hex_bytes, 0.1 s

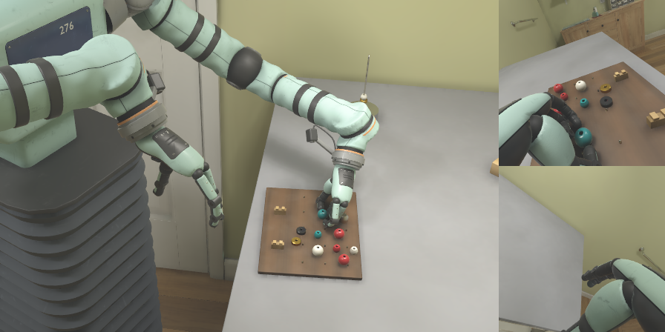R -81 566 681, 0 100 0, 84 0 -55, 81, tips 13 -10 103, 18 89 104, 3 90 105. L 149 866 992, -41 91 -7, -16 1 99, 18, tips 14 -18 90, 14 -61 91, 6 -37 62. Base. Camera 875, 0 60 80, 100 0 0

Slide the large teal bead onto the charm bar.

8008008008008008000008008008008008008008008008007FC8027FC800800800CBE8007E0800800820800800800800800800800
